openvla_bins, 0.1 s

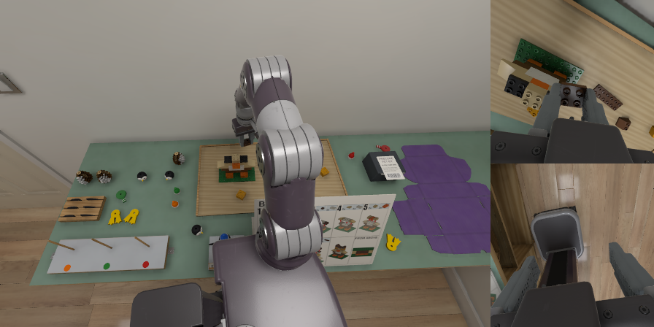R 388 492 429, 0 55 84, 16 83 -54, 94. L 4 -90 894, 0 53 85, 94 -29 18, 31. Base. Head 81 57. Camera 867, 0 -55 -84

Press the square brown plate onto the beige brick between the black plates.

128 128 128 128 128 128 255 119 140 124 128 136 141 57 128 128 128 128 128
